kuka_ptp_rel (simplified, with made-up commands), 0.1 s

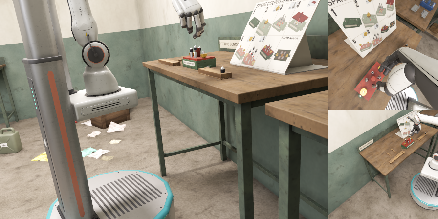R joints 22 -13 114 -34 75 62, 484 -176 1031, 27 34 -90, -5 -93 -36, 32, tips 21 40 176, 34 93 178, 9 93 178, -14 57 94, -30 56 84. Torso joints 400. Base. Camera -375 -1227 1058, 50 82 -28, 83 -55 -11

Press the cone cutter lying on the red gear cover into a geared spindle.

PTP_REL {A1 -1.21, A2 -0.25, A3 0.86, A4 -2.05, A5 -1.12, A6 -0.62}
GRIP(31.8)
